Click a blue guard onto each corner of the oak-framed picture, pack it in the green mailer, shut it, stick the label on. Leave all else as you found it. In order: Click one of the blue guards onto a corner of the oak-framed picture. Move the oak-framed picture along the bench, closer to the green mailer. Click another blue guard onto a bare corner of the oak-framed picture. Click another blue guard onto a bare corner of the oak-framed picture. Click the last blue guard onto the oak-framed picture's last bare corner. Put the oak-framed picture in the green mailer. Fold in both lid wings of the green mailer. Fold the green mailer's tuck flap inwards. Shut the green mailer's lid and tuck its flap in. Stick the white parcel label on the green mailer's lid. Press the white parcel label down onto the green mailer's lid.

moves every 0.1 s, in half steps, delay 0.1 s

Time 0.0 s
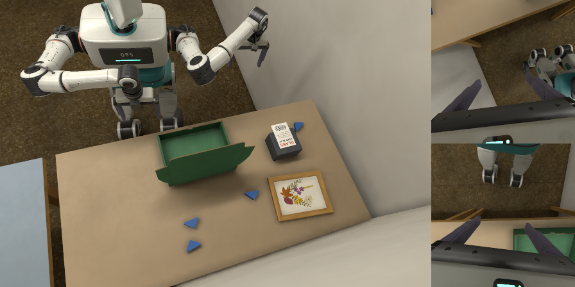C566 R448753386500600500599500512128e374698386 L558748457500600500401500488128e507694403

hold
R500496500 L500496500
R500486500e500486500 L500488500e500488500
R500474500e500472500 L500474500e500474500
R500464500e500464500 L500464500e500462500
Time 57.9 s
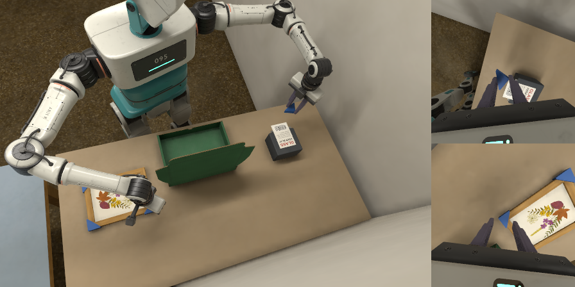C566 R465764296501600500411501545054e393680313 L607746402501600500569499427032e584686474

R500478500 L467498550
R500494500 L478500535
L489502517
hold
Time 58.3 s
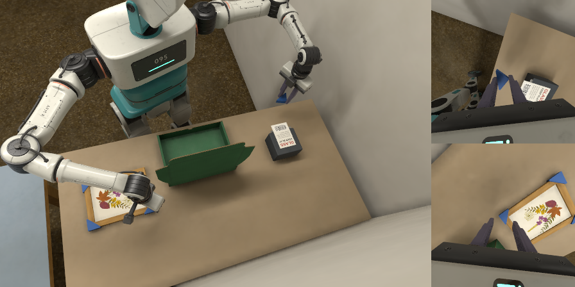C566 R465758297500600500411500545054e392678313 L600746414500600500569500427032e581686486

hold
hold
hold
B498500495
B492500483
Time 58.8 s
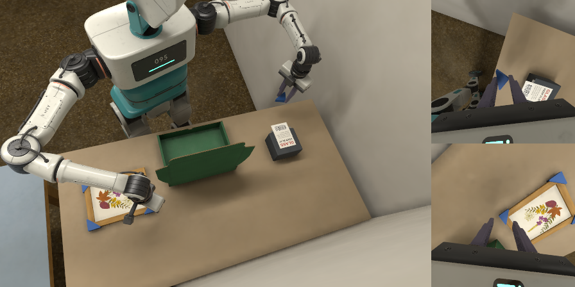C566 R465758296500600500411500545054e392678313 L600746414500600500569500427032e580686486

L498498500 B483500466
R494498502 L496496498 B475501451
R494498502 B469502441
B467502436
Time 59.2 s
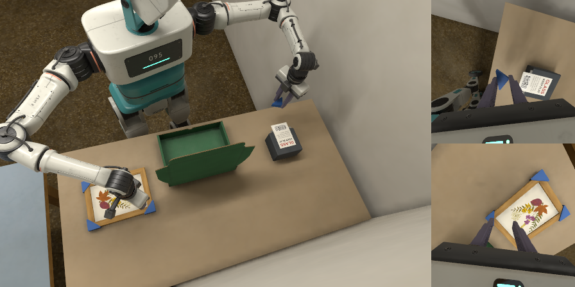C566 R448758301500600500415500553054e377678325 L593746405499600500562501421032e581686479

B469502438
R500500500 B473501445
B479501458
B487501474
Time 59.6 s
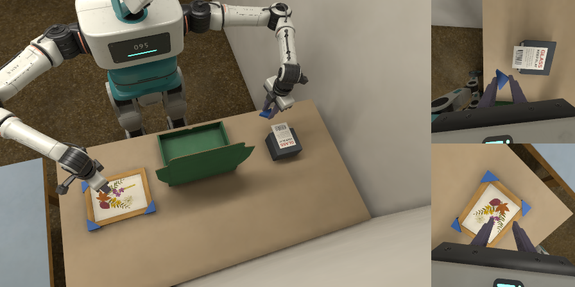C566 R416758316501600500427501568054e351678353 L579746392500600500546500411032e581686466

R504500498 L502502500
R506502498 L504504500
R504502498
hold
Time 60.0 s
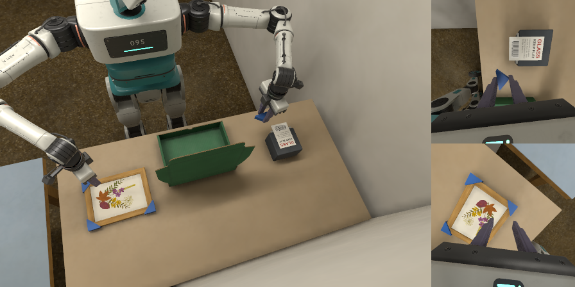C566 R410758321500600500430500571054e347678360 L575746389500600500542500409032e580686463

hold
hold
L500500500
hold
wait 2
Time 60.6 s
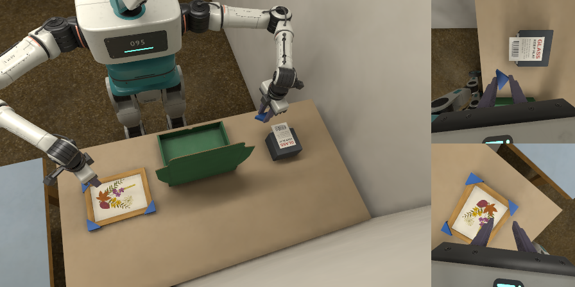C566 R410758321500600500430500571054e347678360 L575746389500600500542500409032e580686463

L474500496500518500500
L442500492500538500500
L414500491500556500500
L399500487500570500500
